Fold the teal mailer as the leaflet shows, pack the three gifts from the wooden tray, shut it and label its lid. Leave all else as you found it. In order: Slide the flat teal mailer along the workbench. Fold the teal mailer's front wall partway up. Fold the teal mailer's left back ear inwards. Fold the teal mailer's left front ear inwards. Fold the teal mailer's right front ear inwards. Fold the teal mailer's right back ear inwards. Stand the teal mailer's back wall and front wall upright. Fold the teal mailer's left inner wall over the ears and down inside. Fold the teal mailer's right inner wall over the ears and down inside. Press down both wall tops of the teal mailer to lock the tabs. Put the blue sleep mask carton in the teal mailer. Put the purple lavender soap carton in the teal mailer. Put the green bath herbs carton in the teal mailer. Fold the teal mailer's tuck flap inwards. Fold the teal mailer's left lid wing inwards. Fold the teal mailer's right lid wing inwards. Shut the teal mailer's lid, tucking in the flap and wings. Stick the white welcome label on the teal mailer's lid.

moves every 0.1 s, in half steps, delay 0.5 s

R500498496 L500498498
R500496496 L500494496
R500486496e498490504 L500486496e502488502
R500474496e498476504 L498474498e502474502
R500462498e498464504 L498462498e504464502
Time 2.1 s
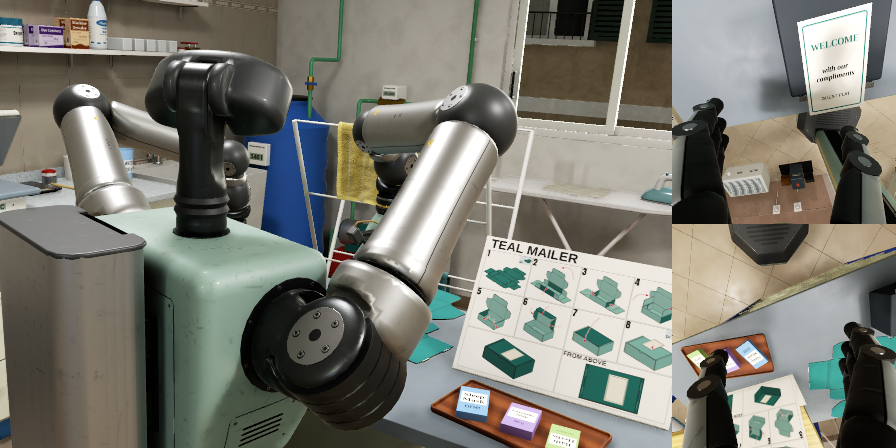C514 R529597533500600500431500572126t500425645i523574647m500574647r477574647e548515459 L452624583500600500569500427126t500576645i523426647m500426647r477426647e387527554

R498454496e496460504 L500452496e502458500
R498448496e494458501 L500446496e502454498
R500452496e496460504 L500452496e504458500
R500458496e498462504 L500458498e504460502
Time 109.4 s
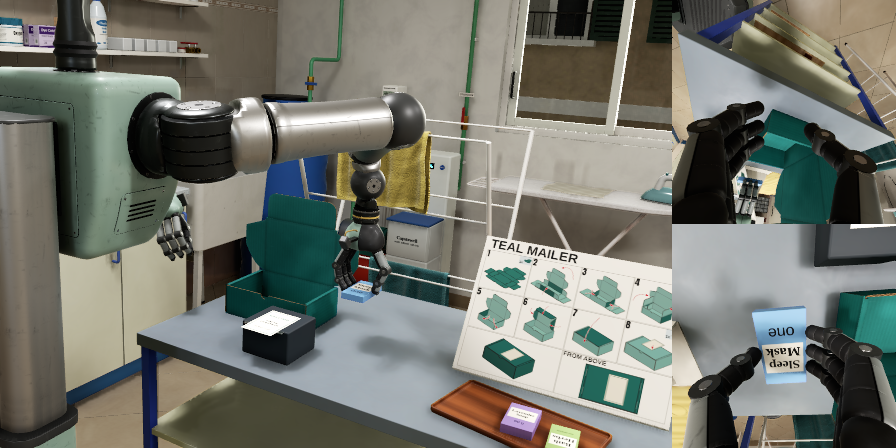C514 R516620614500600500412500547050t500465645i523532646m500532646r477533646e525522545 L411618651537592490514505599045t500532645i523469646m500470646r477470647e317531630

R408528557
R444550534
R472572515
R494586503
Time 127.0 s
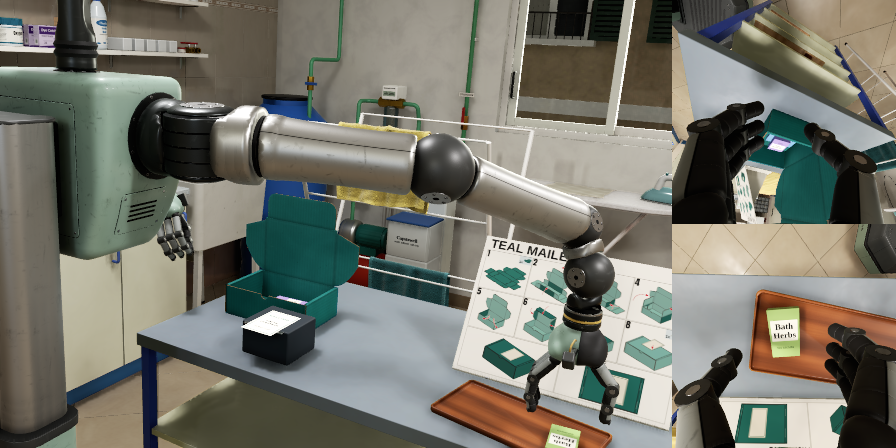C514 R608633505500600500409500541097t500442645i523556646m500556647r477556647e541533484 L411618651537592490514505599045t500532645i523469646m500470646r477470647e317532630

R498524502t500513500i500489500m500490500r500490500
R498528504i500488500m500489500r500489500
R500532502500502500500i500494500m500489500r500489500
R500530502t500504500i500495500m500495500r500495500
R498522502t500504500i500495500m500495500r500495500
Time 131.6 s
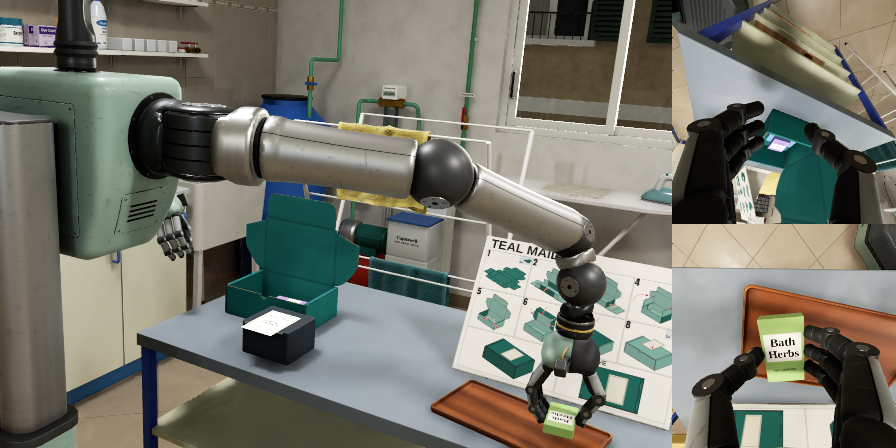C514 R604635511500600501409500542043t500469645i523530646m500530647r477530647e540533482 L411618651537592490514505599045t500532645i523469646m500470646r477470647e317532630

R404476607
R404480607500502502500e507486569
R406486607
R406488611
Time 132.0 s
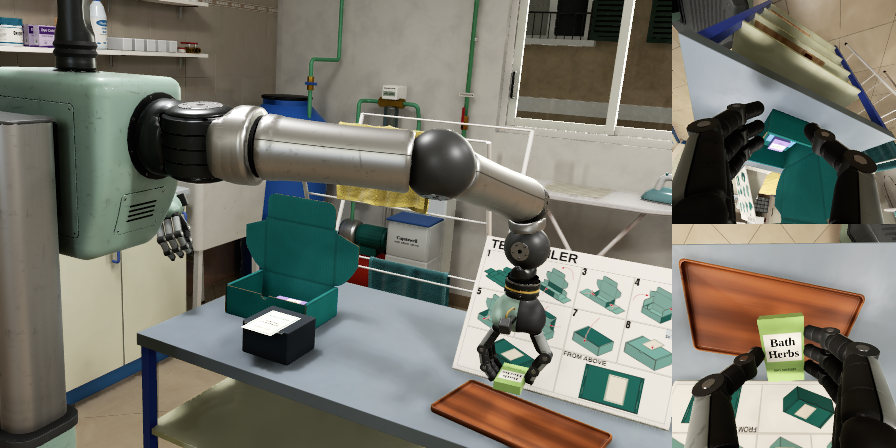C514 R584628534501600500410501544043t500469645i523530646m500530647r477530647e540530480 L411618651537592490514505599045t500532645i523469646m500470646r477470647e317532630

R406490611502502500500e494484600 Le504502504
R408488609e487478603
R410488607500502500500e478478612
R408490609e470482615
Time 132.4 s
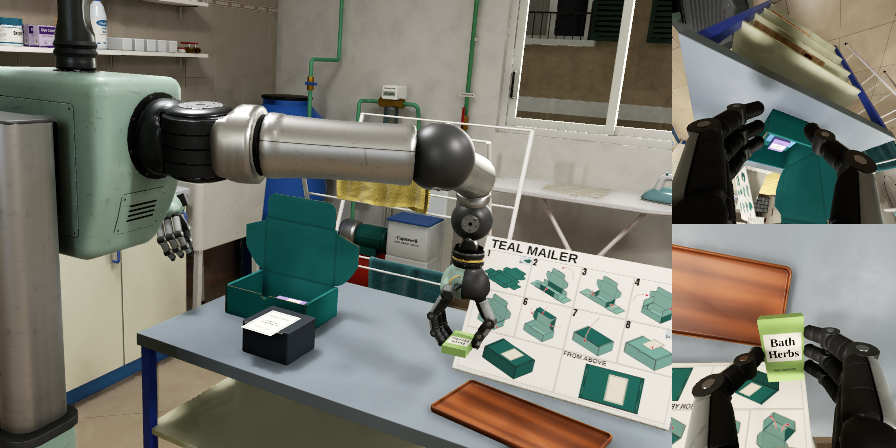C514 R564624557501600500411501545043t500469645i523530646m500530647r477530647e541528494 L412618651537592490514505599045t500532645i523469646m500470646r477470647e317531630

R408488611e460488616
R408488609502502500500e450498615
R404490607e440496614
R401494598e430488609
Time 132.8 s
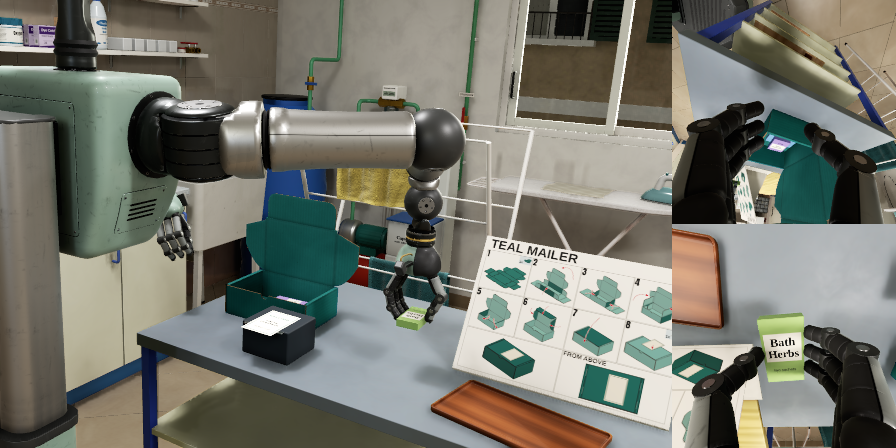C514 R544622582501600500411500546043t500469645i523530646m500530647r477530647e539524516 L411618651537592490514505599045t500532645i523469646m500470646r477470647e317531630

R394498589e425494601
R387502583
R379506578
R382508574
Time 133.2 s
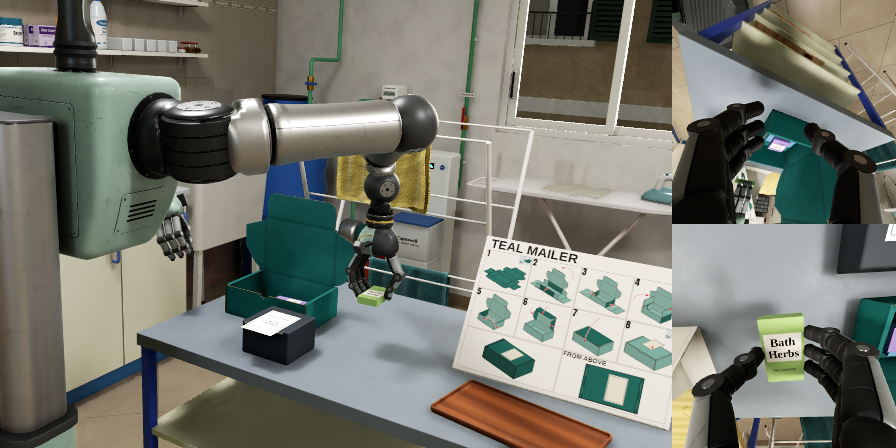C514 R524620606500600500412500547043t500469645i523530646m500530647r477530647e529522540 L411618651537592490514505599045t500532645i523469646m500470646r477470647e317531630

R390516567
R408528557
R446554533
R479574512
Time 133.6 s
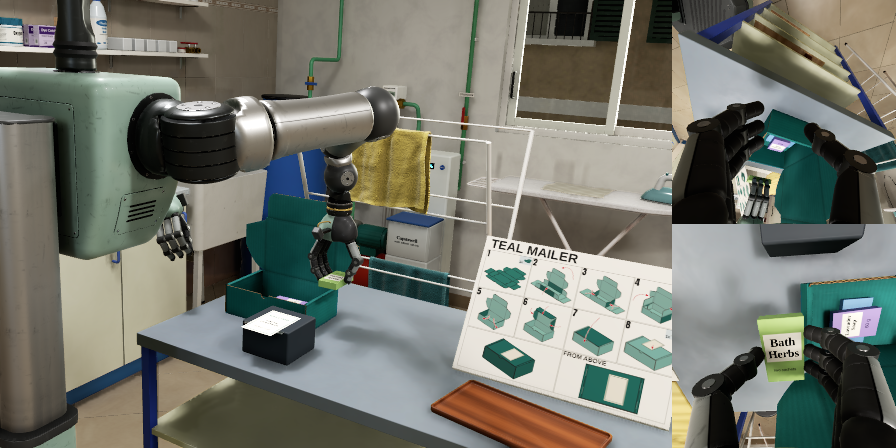C514 R500620626500600500412500547043t500469645i523530646m500530647r477530647e512523560 L411618651537592490514505599045t500532645i523469646m500470646r477470647e317532630

R498570498
R504554496
R502534496
R500520496
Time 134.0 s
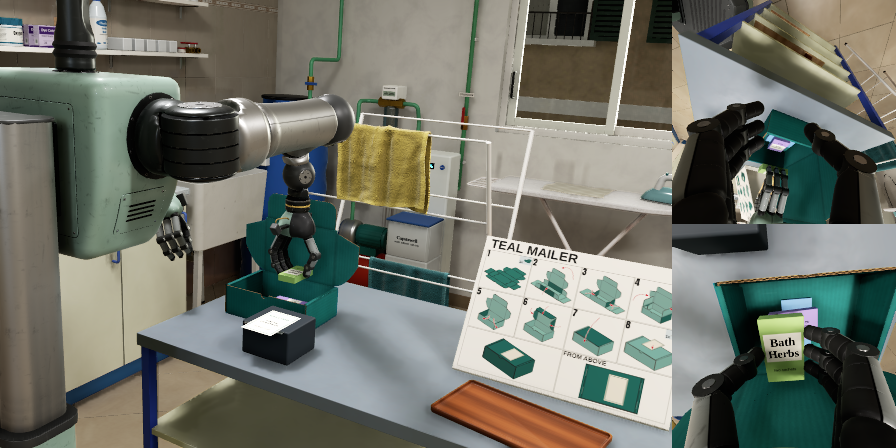C514 R478626640500600500412500547043t500469645i523530646m500530647r477530647e494530573 L411618651537592490514505599045t500532645i523469646m500470646r477470647e317531630

hold
R501506494
hold
hold
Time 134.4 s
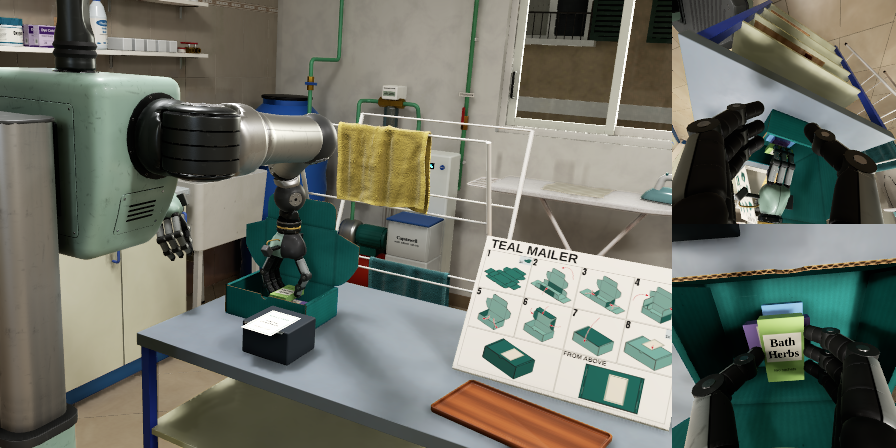C514 R477640641500600500412500547043t500469645i523530646m500530647r477530647e490538574 L411618651537592490514505599045t500532645i523469646m500470646r477470647e317531630

R501502494t500506499i500497500m500496500r500497500
R501498494t500502500i500499500m500499500r500499500
Rt500499500i500501500m500501500r500501500
R501494494
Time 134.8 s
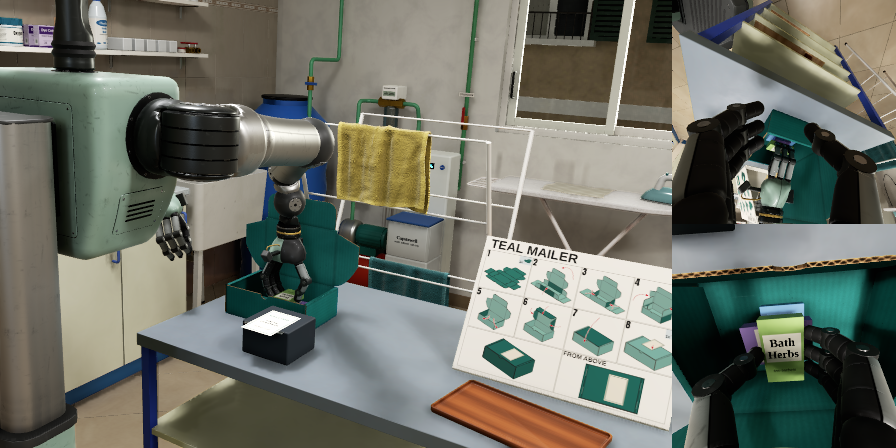C514 R477641641500600500412500547043t500469645i523529646m500529647r477529646e490539574 L411618651537592490514505599045t500532645i523469646m500470646r477470647e317532630

R501468494t500499500i500501500m500501500r500501500
R502438496i500501500m500501500r500501500
R502422496t500497500i500503500m500503500r500503500
R501426494t500493500i500507500m500507500r500507500
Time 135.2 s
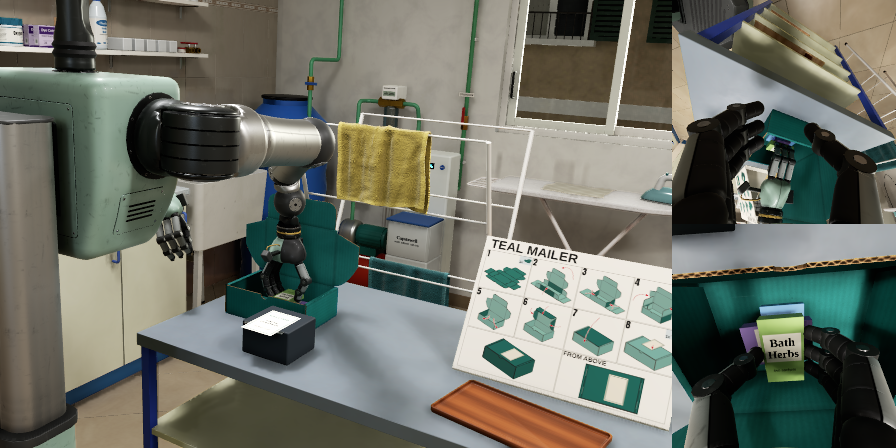C514 R477641641500600500412500547044t500468645i523530646m500530647r477530647e491538574 L411618651537592490514505599045t500532645i523469646m500470646r477470647e317532630

R500454496t500492500i500507500m500507500r500507500
R500484496t500495500
hold
hold
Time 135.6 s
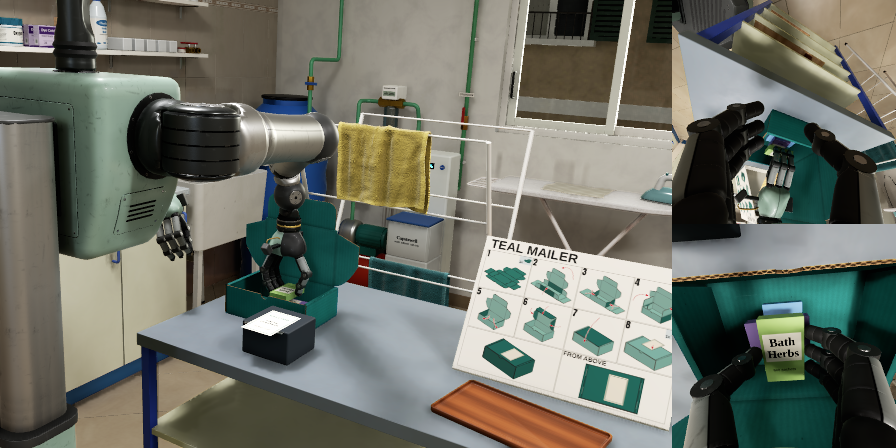C514 R477632641500600500412500547047t500466645i523531646m500531647r477531647e494532573 L411618651537592490514505599045t500532645i523469646m500470646r477470647e317532630

R500498496
hold
R501498494
R503498492
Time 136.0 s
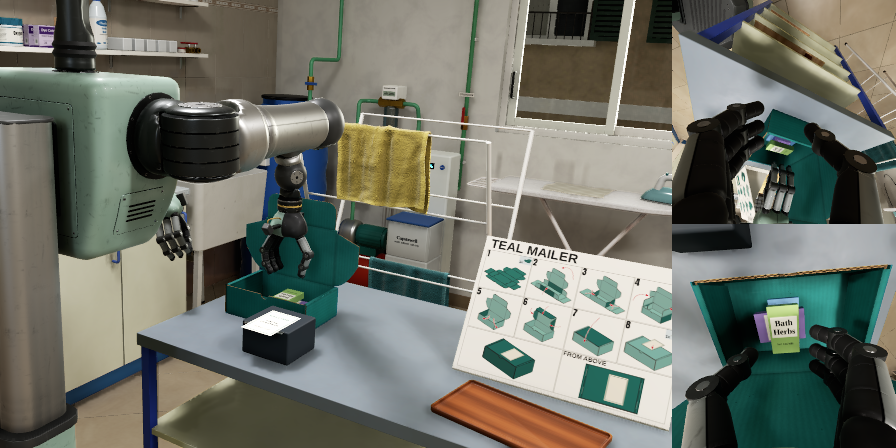C514 R477624641500600500412500547060t500460645i523538646m500538647r477538647e494529573 L411618651537592490514505599045t500532645i523469646m500470646r477470647e317532630

hold
hold
R522506480507500513500t500501500i500499500m500499500r500499500 L520482500503504490500
R544512462513500526500t500504500i500496500m500496500r500496500e599508438 L540466502506508479500
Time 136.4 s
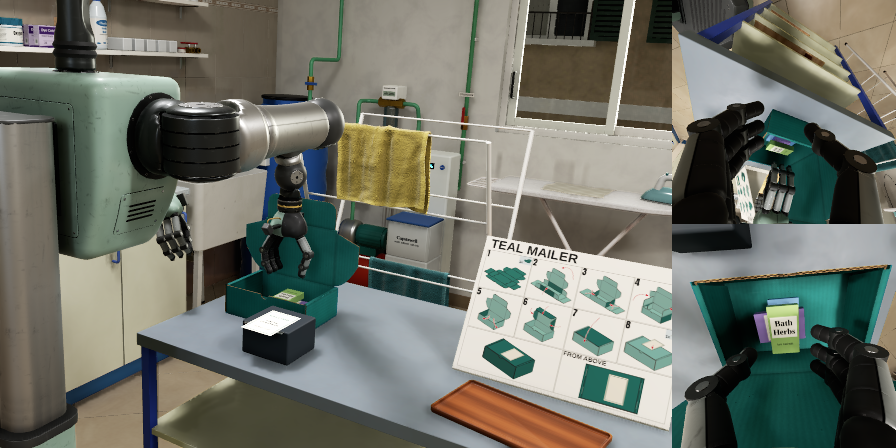C514 R477624641500600500412500547061t500460645i523538646m500538647r477538647e495529573 L411618651537592490514505599045t500532645i523469646m500470646r477470647e317532630

R568516445520502538500t500505500i500495500m500495500r500495500e629516401 L560452502509512469500
R577518434525500549500t500505500i500495500m500495500r500495500e632532373 L574440506510514461500
R584522428529500553500t500505500i500495500m500495500r500495500 L578436508511516455500
R584524430529500553500t500503500i500499500m500499500r500499500 L579436512513516453500
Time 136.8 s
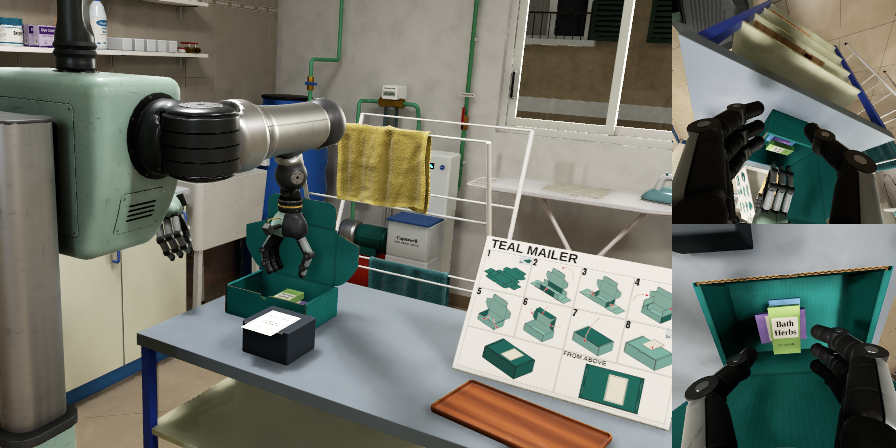C514 R478625640497600502412496547061t500460645i523538646m500538647r477538647e500529570 L412617652540591490515504599045t500532645i523469646m500470646r477470647e317532630

R564528446522500541500t500509498i500496499m500495499r500495499 L572442526515516453500
R540532466513500526500t500502500i500498500m500498500r500498500 L564450541517514454500
R518534484506500515500t500505499i500497500m500497500r500497500 L554458562523510452500
R505532494t500499500i500500501m500501500r500500501 L544466577525508452500e529532509
